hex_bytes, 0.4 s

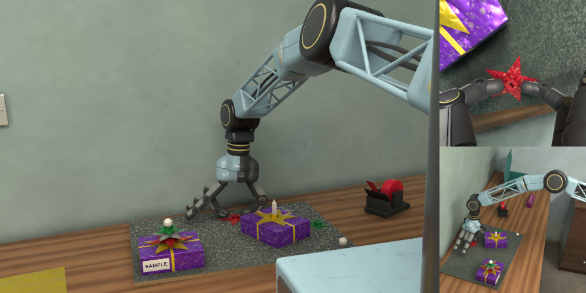R 18 494 1256, -9 100 0, -100 -9 -1, 27, tips 0 -27 158, 30 122 159, 0 24 160, -30 122 159. Camera 509, -1 23 97, 100 5 0

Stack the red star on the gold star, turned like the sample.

801800807800800800E2E80084C7F98008008008007BE801800800800
